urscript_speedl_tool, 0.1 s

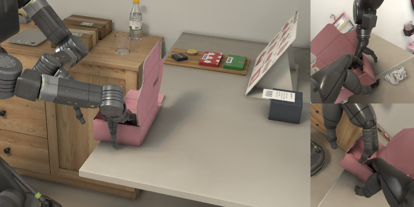R -89 817 1332, 1 100 2, 24 -2 97, 62, tips 16 12 124, 20 90 126, 4 90 125, -12 90 122, -27 90 109. L -169 766 1369, 33 94 -10, -91 34 22, 70, tips 15 -4 124, 22 -89 126, 4 -90 125, -12 -90 122, -27 -92 108. Base. Camera 1680, 2 46 89, 100 -4 0

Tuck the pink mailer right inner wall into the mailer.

speedl(in_tool([-0.004, -0.002, 0.003, 0.00, 0.00, 0.00]), a=5) # right
rq_move(25) # right
set_thumb([0.000, -0.016, 0.011]) # right
set_index([0.000, -0.020, 0.011]) # right
set_middle([0.000, 0.000, 0.000]) # right
set_ring([0.000, 0.000, 0.000]) # right
set_little([0.000, 0.000, 0.000]) # right
speedl(in_tool([-0.055, -0.028, -0.131, -0.11, 0.06, 0.09]), a=5) # left
rq_move(107) # left
set_thumb([0.000, 0.000, 0.000]) # left
set_index([0.000, 0.000, 0.000]) # left
set_middle([0.000, 0.000, 0.000]) # left
set_ring([0.000, 0.000, 0.000]) # left
set_little([0.000, 0.000, 0.000]) # left
set_base([0.000, 0.000, 0.00])
